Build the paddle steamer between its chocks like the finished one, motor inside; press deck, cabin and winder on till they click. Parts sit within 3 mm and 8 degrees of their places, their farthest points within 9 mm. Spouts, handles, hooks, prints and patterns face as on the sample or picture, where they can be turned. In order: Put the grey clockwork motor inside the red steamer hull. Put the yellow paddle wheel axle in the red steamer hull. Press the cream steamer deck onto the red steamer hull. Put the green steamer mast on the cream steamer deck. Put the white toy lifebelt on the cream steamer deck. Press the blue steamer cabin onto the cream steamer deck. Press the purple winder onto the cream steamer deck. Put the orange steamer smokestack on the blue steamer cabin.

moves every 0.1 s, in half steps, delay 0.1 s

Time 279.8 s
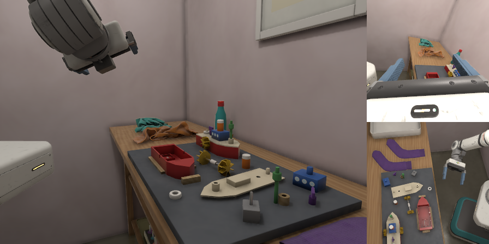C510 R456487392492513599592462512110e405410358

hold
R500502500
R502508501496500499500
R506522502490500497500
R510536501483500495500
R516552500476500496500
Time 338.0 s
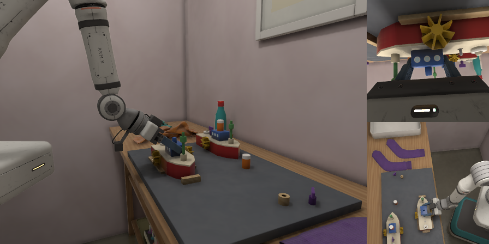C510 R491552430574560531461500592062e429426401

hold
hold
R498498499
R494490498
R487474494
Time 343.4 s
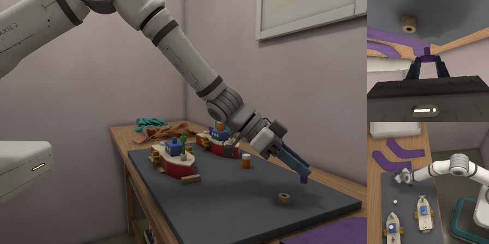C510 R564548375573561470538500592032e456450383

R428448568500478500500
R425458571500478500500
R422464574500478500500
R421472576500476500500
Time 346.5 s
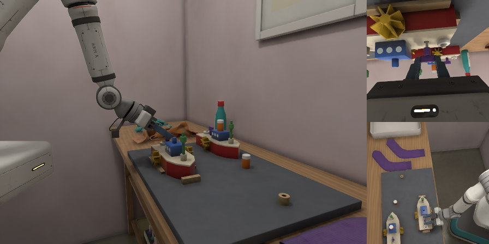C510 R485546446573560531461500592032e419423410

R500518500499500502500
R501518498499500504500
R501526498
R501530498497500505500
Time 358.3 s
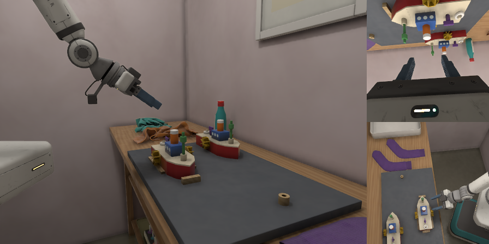C510 R478518424573561531461500592060e389405382

hold
hold
hold
hold
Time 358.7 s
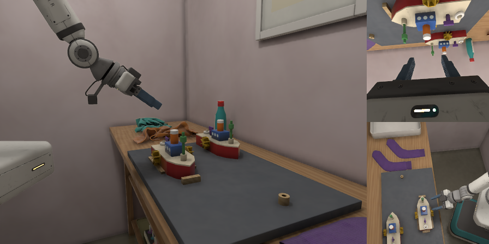C510 R478518424573561531461500592060e389405382

hold
hold
hold
hold
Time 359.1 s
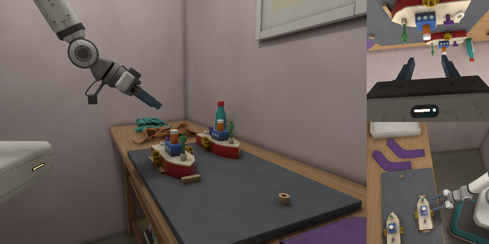C510 R478518424573561531461500592060e389405382

done
